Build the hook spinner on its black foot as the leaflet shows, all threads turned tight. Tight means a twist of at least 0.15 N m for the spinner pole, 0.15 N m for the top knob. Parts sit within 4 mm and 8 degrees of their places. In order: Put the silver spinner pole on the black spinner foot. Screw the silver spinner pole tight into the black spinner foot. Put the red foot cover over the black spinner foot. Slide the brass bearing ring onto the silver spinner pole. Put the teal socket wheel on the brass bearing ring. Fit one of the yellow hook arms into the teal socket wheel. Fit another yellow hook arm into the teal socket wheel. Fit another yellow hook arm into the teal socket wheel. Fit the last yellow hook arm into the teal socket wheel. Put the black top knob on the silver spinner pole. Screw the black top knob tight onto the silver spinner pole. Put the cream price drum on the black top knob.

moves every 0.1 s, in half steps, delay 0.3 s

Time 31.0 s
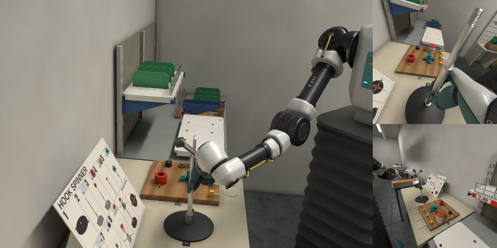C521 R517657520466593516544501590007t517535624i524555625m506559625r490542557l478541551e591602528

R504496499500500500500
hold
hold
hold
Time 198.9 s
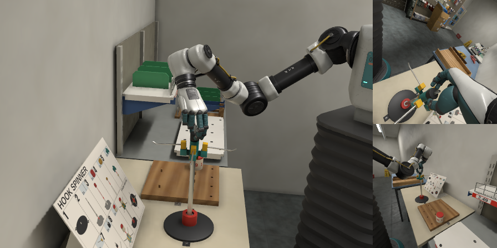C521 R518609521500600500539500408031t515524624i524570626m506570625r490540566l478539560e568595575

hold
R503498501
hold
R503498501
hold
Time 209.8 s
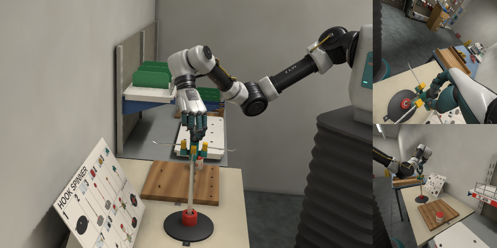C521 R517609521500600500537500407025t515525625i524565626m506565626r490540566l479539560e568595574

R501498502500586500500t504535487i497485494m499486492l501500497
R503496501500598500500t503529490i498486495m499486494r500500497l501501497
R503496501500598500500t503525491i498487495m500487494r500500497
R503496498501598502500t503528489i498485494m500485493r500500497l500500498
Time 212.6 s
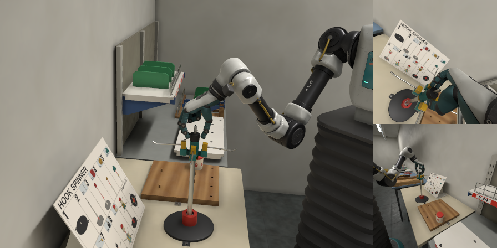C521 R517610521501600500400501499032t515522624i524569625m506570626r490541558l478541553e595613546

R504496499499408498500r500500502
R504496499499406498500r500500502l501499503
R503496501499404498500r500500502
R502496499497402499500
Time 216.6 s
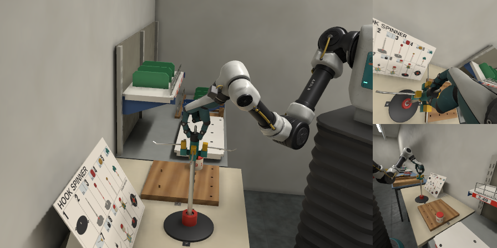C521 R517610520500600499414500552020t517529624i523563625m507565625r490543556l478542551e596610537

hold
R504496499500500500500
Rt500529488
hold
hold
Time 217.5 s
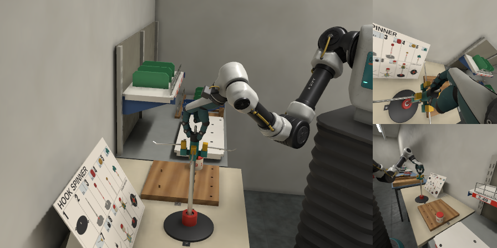C521 R517610520499600499421500561019t516530624i523563625m507565625r490543556l478542551e595608535

R504496502500398500500t499496500i499504500m500504500
R504496502500394500500
R502498499500396500500
R502498499500400500500
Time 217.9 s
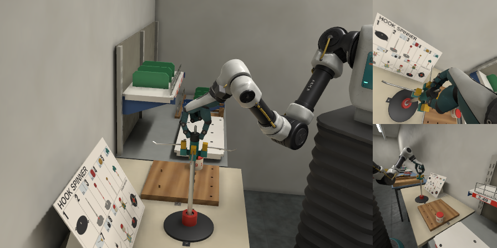C521 R518610521500600500403501523025t517526624i523567625m506567625r490543556l478542551e596612541

R503496498500404500500
R505494497498406501500r500498503l500498504
R506496498497402499500t499499500i501500500r500498507l500499503
R504496499499398498500i501501500r500500505l501498506
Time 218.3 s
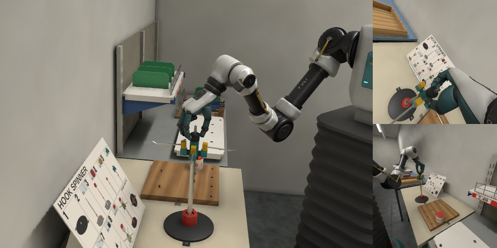C521 R517610521501600501412501452030t516524624i523569625m507570625r490543556l478542551e589614562

R503496501497396499500r500500504
R503496498497396499500l501499504
R502494499497396499500r500500502l500499502
R503494498497404499500r500500502l500500502
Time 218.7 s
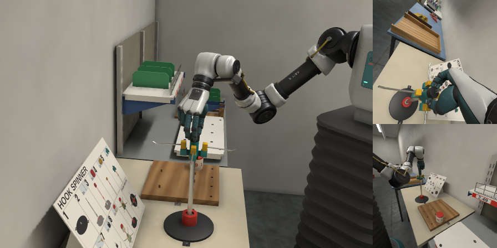C521 R518610521500600502465502406030t516524624i524569625m507570625r490542562l478540555e579605582

R503494498497440499500
R504496499500478500500
R504496502r500499501
hold
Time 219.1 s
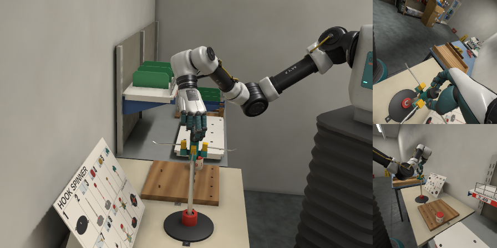C521 R518610521500600500535500406031t516524624i524570625m507570625r490541564l478539559e569596577

Rr500499501
hold
Rt499504500i500495500m500495500
R502496496498504501500
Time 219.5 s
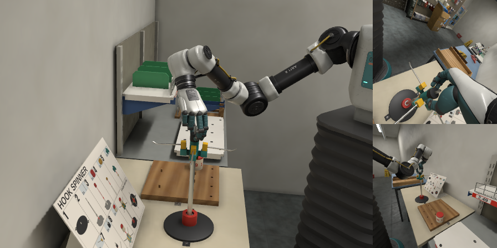C521 R518610521500600501539501408031t516524624i524570625m507570625r490540565l479539559e568595574

R503496498498508501500i500495500m500495500
R504496499500514500500t500499500i500495500m500494500
R504498499500536500500i500495500m500499500
R503498501500568500500t500501500i500499500m500498499
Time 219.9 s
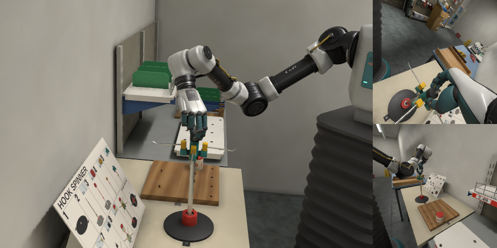C521 R517610521500600500537500407025t515526624i524565625m507566626r490540566l479539559e568595575

R503498501500590500500t502515497i499496498m499494497r500500499l500500499
R503498501500598500500t503527492i498489496m499487494r500500497l500500497
R502496499500598500500t504533487i497484494m499482492l501500497
R501496497501600502500t503531488r500500497
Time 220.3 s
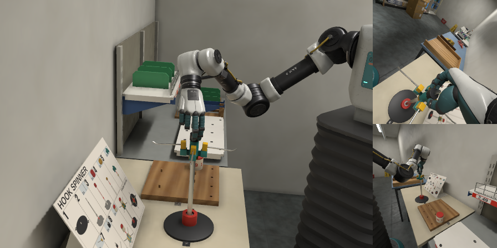C521 R518610520500600500501500400024t515525624i524563626m507565626r490540566l479539559e572598581

R502496499501598502500i497484494m499481492r500500497l501501498
R502496499501592502500l500500498
R502496499503590501500t502531487r500500497l500500498
R503496501502592499500r500500497l500500498
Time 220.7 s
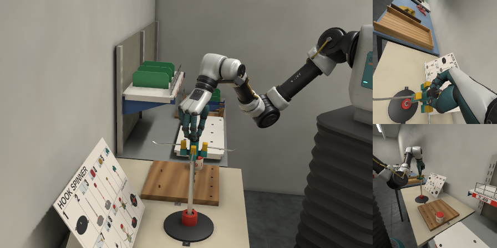C521 R518610520500600500434500425019t516529624i524562625m507565626r490540562l479539556e581608580

R503496501502596499500
R503496501502598499500m498481491r500501498l500501498
R503496501503600498500
R504496502503602498500
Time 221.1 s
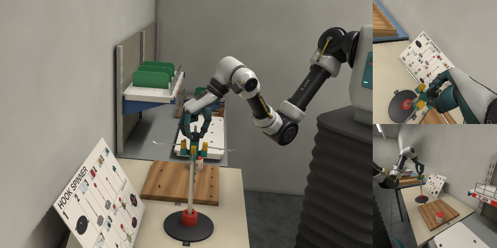C521 R517610520500600499401500483019t515529624i524562625m507565626r490540559l479540553e592615556

R504494502503580501500r499501499l500501499
R506494501503540501500
hold
Rm500480491r500501499
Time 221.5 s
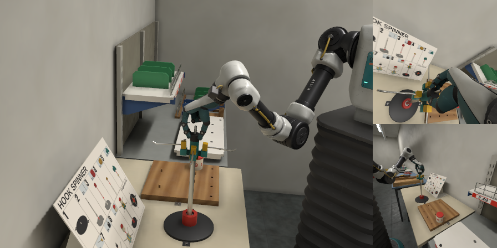C521 R517610520500600499415500553019t515529624i524561625m505565626r490541558l478541552e595610538

hold
R504496499500500500500
hold
hold
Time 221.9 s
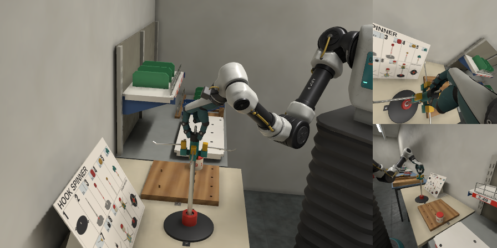C521 R517610520499600500421499561019t513529624i524561625m507565626r490542556l478542551e595608535

hold
R506496501501496497500t503519494i498491497m499487495
R507494503501486497500t500503499i500498499m500498499
R507496503501454497500t500498500i500502500m500502500
R506496501501424497500t499496500i500503500m500504500
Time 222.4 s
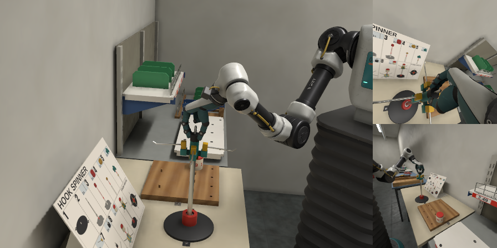C521 R517610520499600500421499561019t514529624i524561625m507565626r490542556l478542551e595608534

R504496502500410500500t498495500i500505500m500505500r500499501l500499501
R503496501500406500500t499496500i499505500r500497503l500500503
R502496499500408500500t501498500i499505499m499501499r500499506l500499503
R502498499500416500500t501500500i499502500r500499505l501497504
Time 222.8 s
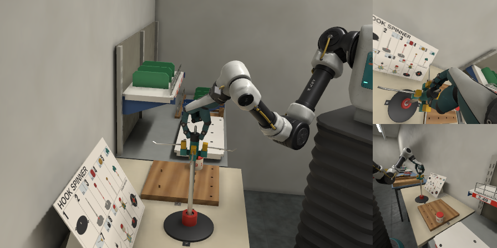C521 R517610520500600500406500535025t515526624i524565625m507568626r490542556l478542551e596611539

R503498498500446500500l501498505
Rr500500502l500500503
Ri500499500r500500502l500501503
Rr500500502l500500502
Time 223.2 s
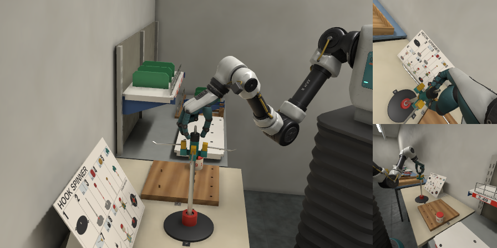C521 R517610521500600501405500470032t514523624i523571625m506570625r490540561l478540555e592614557

Rt500504500i500495500m500496500r500500503
hold
Rt500504500i500495500m500496500
R503496501t500504500i500495500m500496500
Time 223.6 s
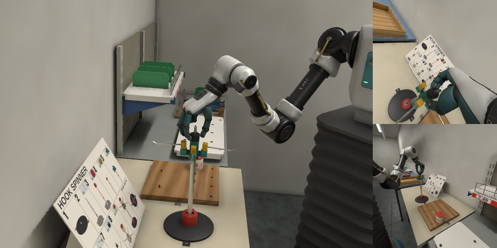C521 R518610520500600500407500462032t515523624i523570625m506570625r490540564l478539559e591614560

Rt500499500i500495500m500495500
Rt501506499i500497499m500497499r500500499
Rt502519494i499492497m500492496r500500497l501500498
Rt503531489i498487495m499487494
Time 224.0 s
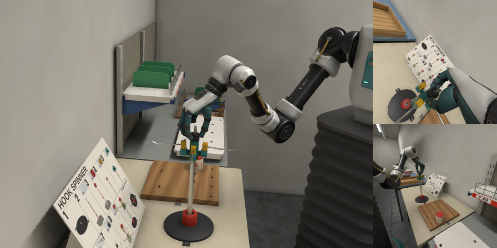C521 R517610520500600500407500462024t515527624i524565626m506566625r490540566l478539559e590614560

Rt503532487i498485494m499486493r500500497l501501497
R504494499500508500500t503532487i497484494m499484493r500500497
R503494501500516500500r500500497l501500498
R503494501500520500500r500500497l500500498
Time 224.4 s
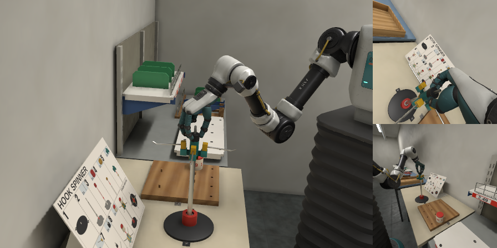C521 R518610520500600500407500462020t516529624i524563625m506565625r490540564l479539558e590614560

R503494501500522500500r500500497l500500498
R503494501500524500500
R504494502500524500500i498485495r500501497l500501498
R502494503501518502500
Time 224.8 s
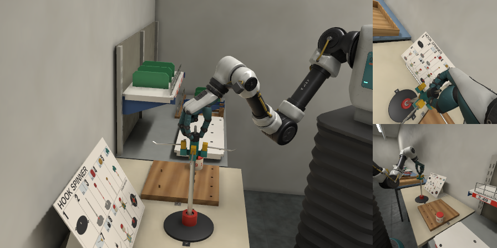C521 R518610520500600500404500473020t513529624i523563625m506565625r490540560l479540555e592614557

R502494503501512502500t509531487l500501498
R502494503500510500500
R502494503500510500500m499482493r500501499l500501499
R502494503502510499500
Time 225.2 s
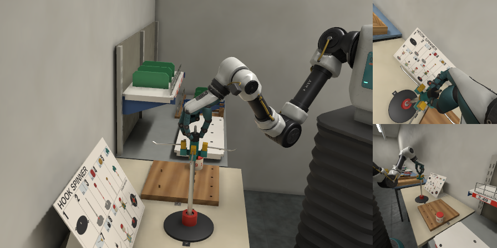C521 R518610520500600500401500486019t511529624i523562625m506566625r490541557l478541553e594615552

R504494502502508499500
R504494502500508500500t510532487m499482492r499502499
R502494503500508500500
R502494503500508500500
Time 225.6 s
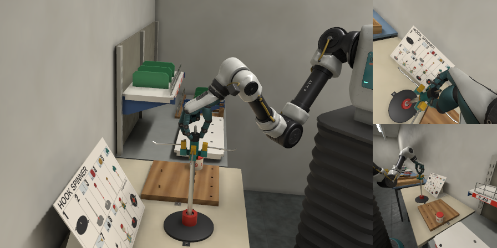C521 R518610520500600500400500492019t512529624i524562625m506566625r490541556l478542551e594614550

R503496501500500500500
hold
hold
Rt511532486
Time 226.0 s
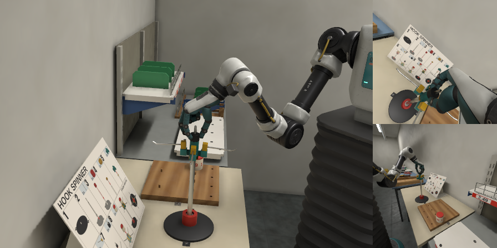C521 R517610520500600499400500496019t512529624i524562625m507566625r490543556l478542551e595614549

hold
Rt511531488m499483493
Rt505515496i499493498m499492497
R503494501t499500500i500501500m499500500
R504480499t500498500i500502500m500502500
R504458499t500496500i500504500m500504500
R503446508500498500500t501489500i500511500m500511500r500498502l500499502
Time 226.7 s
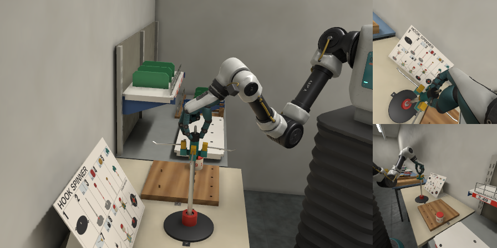C521 R517610520500600499400500494020t513529624i524562625m507566625r490543556l478542551e595614549

R504454519499492498500t502478500i500524500m500522500r500499504
R504488541499482496500m500518500r501497505l501498505
R503528561500472493500r500499506l500499504
R505554574502466492500t501496500l500500503
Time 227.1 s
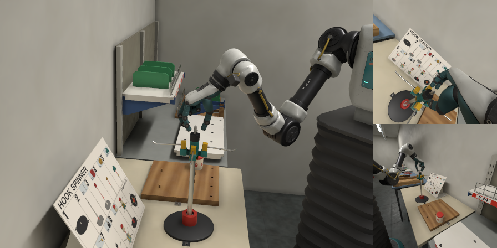C521 R518602521500600499400500494037t513521624i524571626m507574626r490542557l478541552e591612548

R507558573502464492500r500500504l500500502
R508558568502464489500
R510558564503462486500r500500502l501500501
R509560562503460486500l501500501
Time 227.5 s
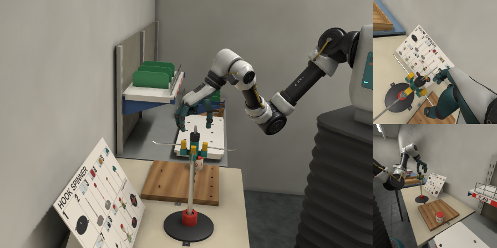C521 R518609535505600501404505473069t515505624i524589625m507589625r490540563l478540557e586612574

R503562564500460486500r500500501
R496564568499458484500
R493564571494458485500l500499501
R493564575491460487500
